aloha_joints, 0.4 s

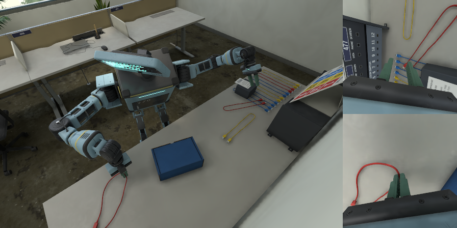R joints 127 52 -90 102 -91 85 -149, 557 -271 43, 15 5 -99, -32 95 -1, 4. L joints 150 117 -79 107 -90 90 -93, 323 660 178, 61 9 -79, -78 -12 -61, 34. Torso joints 328. Base. Camera 992 -138 912, -64 20 -74, 34 94 -4
[2.611, 2.044, -1.380, 1.873, -1.574, 1.563, -1.616, 0.31, 2.222, 0.909, -1.574, 1.779, -1.594, 1.489, -2.601, 0.03, 0.328, 0.000, 0.000, 0.000]

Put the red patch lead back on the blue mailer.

[2.611, 2.044, -1.380, 1.872, -1.574, 1.563, -1.616, 0.31, 2.214, 0.635, -1.572, 1.471, -1.632, 1.503, -2.435, 0.04, 0.328, 0.000, 0.000, 0.000]
